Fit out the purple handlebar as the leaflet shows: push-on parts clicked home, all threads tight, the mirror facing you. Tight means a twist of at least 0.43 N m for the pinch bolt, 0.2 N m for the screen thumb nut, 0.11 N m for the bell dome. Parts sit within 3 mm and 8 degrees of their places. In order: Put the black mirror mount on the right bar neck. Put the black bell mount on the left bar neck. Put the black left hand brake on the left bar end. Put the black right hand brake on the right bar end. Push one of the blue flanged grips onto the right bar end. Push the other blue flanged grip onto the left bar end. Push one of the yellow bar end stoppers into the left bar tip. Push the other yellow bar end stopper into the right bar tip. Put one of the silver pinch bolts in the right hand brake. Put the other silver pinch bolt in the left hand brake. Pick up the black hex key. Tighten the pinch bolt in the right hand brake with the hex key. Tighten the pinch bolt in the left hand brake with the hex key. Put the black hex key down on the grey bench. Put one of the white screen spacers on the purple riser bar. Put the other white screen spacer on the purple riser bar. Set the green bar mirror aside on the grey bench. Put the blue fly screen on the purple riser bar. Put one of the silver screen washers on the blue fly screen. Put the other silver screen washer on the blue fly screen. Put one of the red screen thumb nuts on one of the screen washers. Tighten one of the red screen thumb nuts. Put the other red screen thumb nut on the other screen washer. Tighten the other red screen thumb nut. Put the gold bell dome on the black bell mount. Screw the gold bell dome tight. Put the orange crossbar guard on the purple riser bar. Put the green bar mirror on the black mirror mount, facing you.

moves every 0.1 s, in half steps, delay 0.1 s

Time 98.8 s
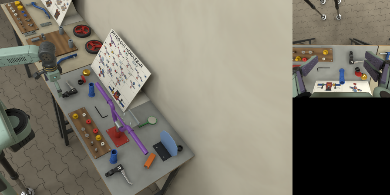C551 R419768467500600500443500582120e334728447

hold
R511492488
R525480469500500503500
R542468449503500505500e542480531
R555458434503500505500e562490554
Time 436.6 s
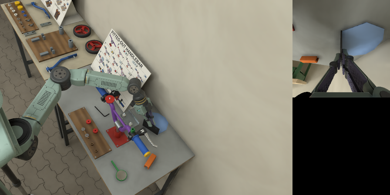C551 R548800445546582467556503583003e430748465

R472416502504504493500e462468504
R455404511506508484500e438472510
R445402521507510480500e424476510
R441398525509510478500e418478508
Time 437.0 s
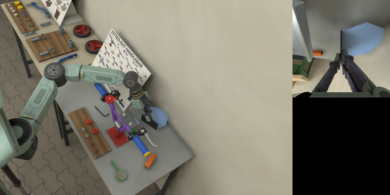C551 R543784445549581468558498582003e422741466

R439402524511510478500e421484505
R438402525514510475500
R431412527514512475500
R420420531515512474500
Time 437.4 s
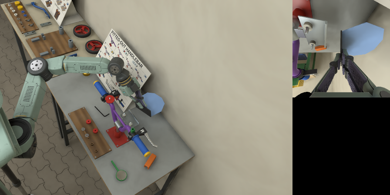C551 R530763450560574471561481576003e405737467

R410434533518512473500
R401448533519510472500
R395462535521510470500
R393474537521510470500
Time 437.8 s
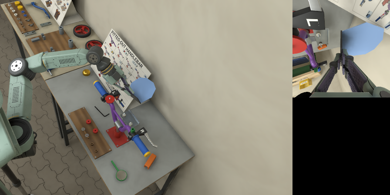C551 R511749457572565475561459568003e383741466

R392486535522508472500e398588471
R392496535522508472500
R393504534522508472500
R390510534525506471500
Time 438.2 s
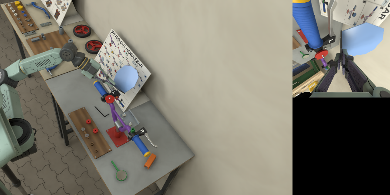C551 R488745464583552480553436555003e360758459

R390514534525504471500
R390518534527502473500
R390522534527502473500
R390526534527502473500
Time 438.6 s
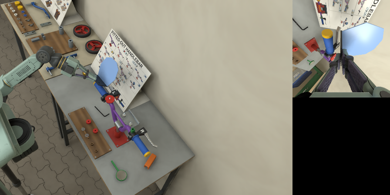C551 R464747471592536486539417540003e345781446

R392530535525500474500
R393534537524498476500
R395536538524498479500
R395538541524496479500
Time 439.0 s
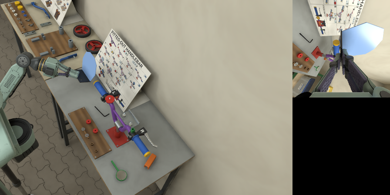C551 R441753478598520492521405523003e342803431

R398544543524496479500
R399550545522496482500
R407558546517496483500
R413558544513496488500
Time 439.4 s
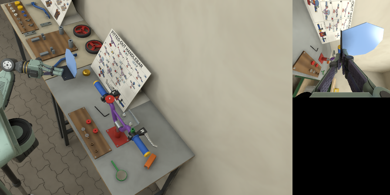C551 R419762487600506497506400507003e345817421

R448540529508498494500
R482514511
R502502501500500500500
hold
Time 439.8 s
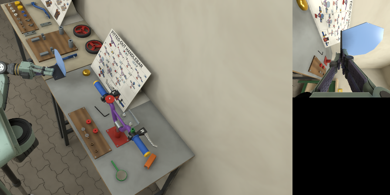C551 R408770493600500499500400500003e347820419

hold
B500495500
B500486500
B501477500
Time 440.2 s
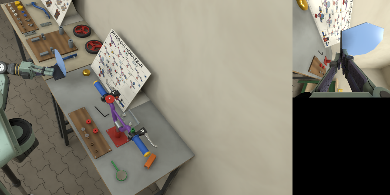C551 R408770493600500499500400501003e347820418

B501470500
R500500500 B501465500
B501466499
B501470499
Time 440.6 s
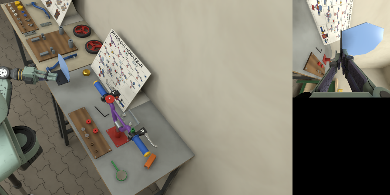C551 R415770483600500499500400500003e354820408

B500476500
B500484500
hold
hold
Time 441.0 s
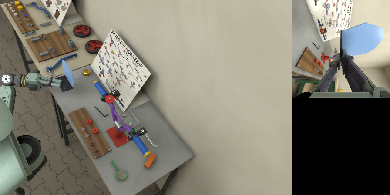C551 R422770474600500499500400500003e361820400

hold
hold
hold
hold
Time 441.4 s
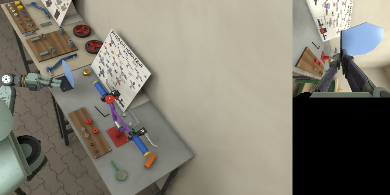C551 R422770474600500499500400500003e361820400

R495504503
R471528517
R448554534
R439572545
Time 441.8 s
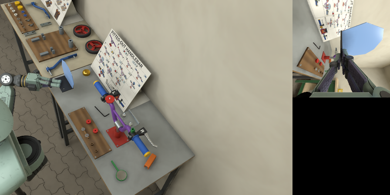C551 R419772476600500499500400500003e361820400

R445578547
R449580546
R452580546
R453578544
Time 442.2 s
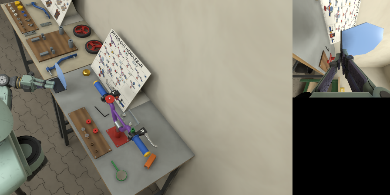C551 R407788485600500499500400500003e361819402

R460572539
R471558527502498501500
R484542515
R492526509
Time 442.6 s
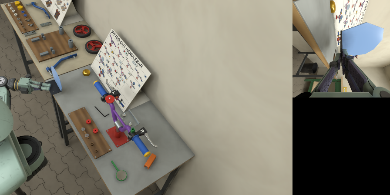C551 R398804493600500499500400500003e362815408

R498516506
hold
hold
hold
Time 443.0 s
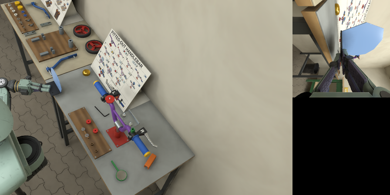C551 R397808495600500500500400500003e362815409

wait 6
R499498502
hold
hold
hold
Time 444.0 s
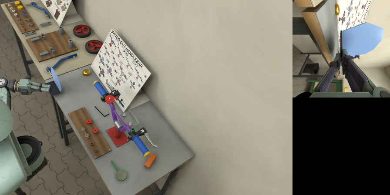C551 R397807495600500500500400500003e362815409

R491518492500498497500
R485534487
R488536489500498497500
R498524496
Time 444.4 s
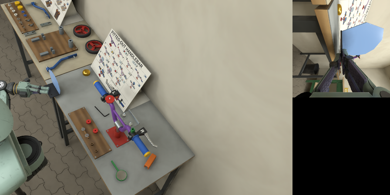C551 R395812493600499501499400500003e362816407

R500514500
R500508500
R500504500
R500502500
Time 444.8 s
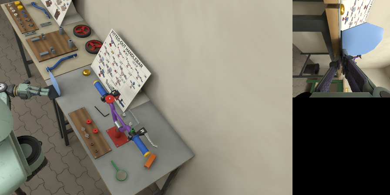C551 R395815493600499501499400500003e363817407

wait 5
R500502500
R500504500
hold
hold
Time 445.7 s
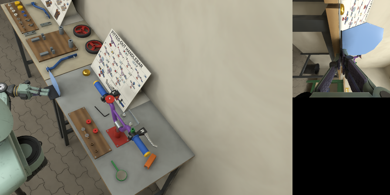C551 R395815493600498501498400499003e363817407

R500504500
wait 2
R500502500
R500500500
R505500504
R509500505
R509500505
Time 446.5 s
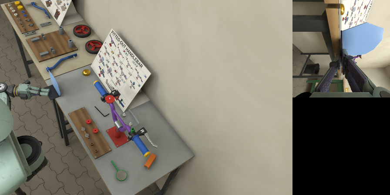C551 R395815493600499501499400500003e363817407

hold
hold
hold
hold
R498502499500500500512
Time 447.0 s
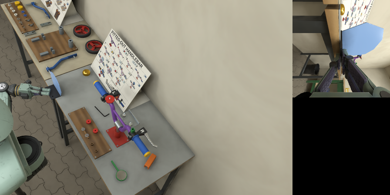C551 R396815494600499501499400500003e363817407

hold
R500500500
hold
hold
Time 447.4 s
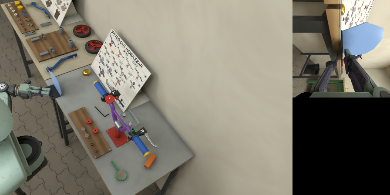C551 R396815494600499501499400500018e363817407

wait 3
R493500499
R483500495
R471500490
R464500487
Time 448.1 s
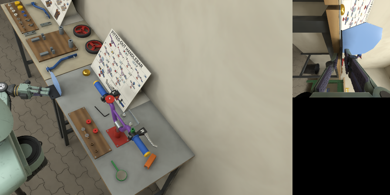C551 R395815493600499501499400500018e363817407

R464500487
R470500489
R472500489
R475500492
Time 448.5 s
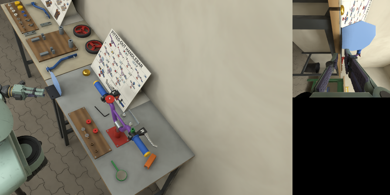C551 R387815491600499501499400500018e361815406

R483500493
hold
R498500499
hold
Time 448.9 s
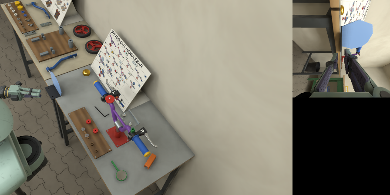C551 R384815489600499501499400500018e359814406

hold
R496474499495502506506
R490446496488506514500e469462502
R484422494483508522500e451436502
R483412493478510528500e442412505
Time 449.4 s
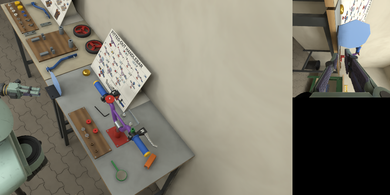C551 R383809489600503499503400504022e356811406

R486406495474508536500e442392508
R489408498473506543500e453380514
R496412502473502548500e463370521
R505420510472500550500e480364525
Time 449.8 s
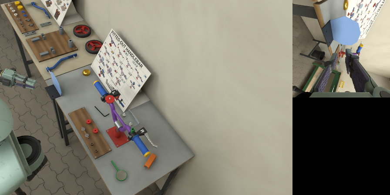C551 R379790488595528490530407521024e345789408

R520430520474498554500e501366533
R533442529475494555500
R545460534477492557500e535382545
R552474538478492558500
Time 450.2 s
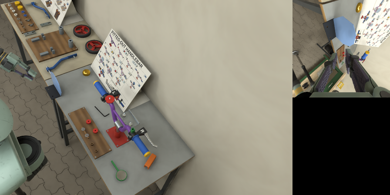C551 R383775491578560483561431538024e345762415

R558488540481490561500
R559500542482490559500e580416554
R561508540485490556500e590426555
R559510539489490555500
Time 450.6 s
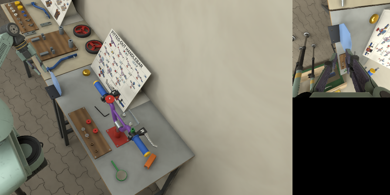C551 R395772500548584476580469551024e358741427

R544520526494492540500
R531524514497494524500
R514520505498498511500
R510512501499500507500
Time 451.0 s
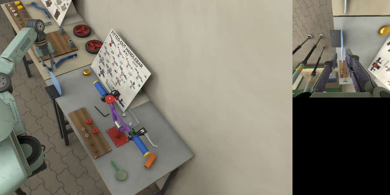C551 R405776506522594472582497557024e373734435

hold
hold
hold
hold
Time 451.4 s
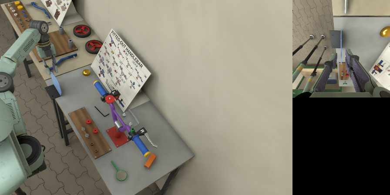C551 R406777506519594472582500557024e374734436

hold
R503514497
R507528492
R506534490
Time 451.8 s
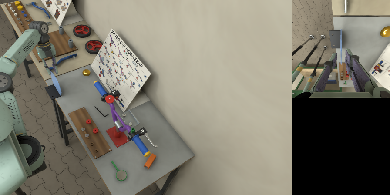C551 R406779505519594472582500557024e374734436

R506530490498498499500
R505530491
R505530491
R505526494
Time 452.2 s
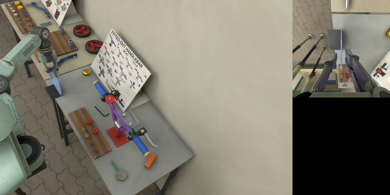C551 R407786503520594472582500558024e370737434

R504516495
hold
R498502499
hold
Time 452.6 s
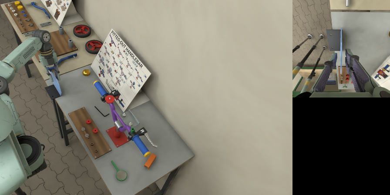C551 R408789502520594472582500558024e368739434

hold
R500500500500500500476
hold
hold
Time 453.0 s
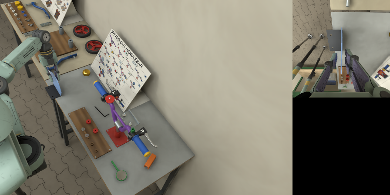C551 R408789502520594472582500558020e368739434

hold
hold
hold
hold
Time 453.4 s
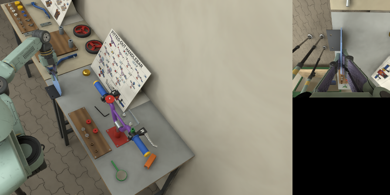C551 R408789502520594472582500558003e368739434

hold
hold
hold
R503470500
R511438499501500498500
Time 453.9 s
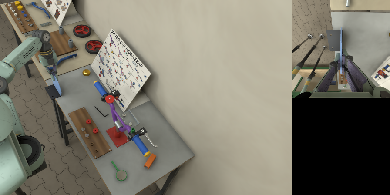C551 R408789502520594471582500558002e368739434

R530410497504500495500
R548398494507500492500
R560392492506502490500
R565394490509500487500
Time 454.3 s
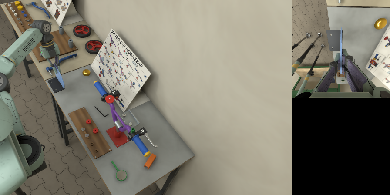C551 R414772502523594474582496558002e371731433

R566396489509500484500e517476499
R570398487509500484500e520486504
R577408482509500484500e519496509
R589414475510500485500e519496509
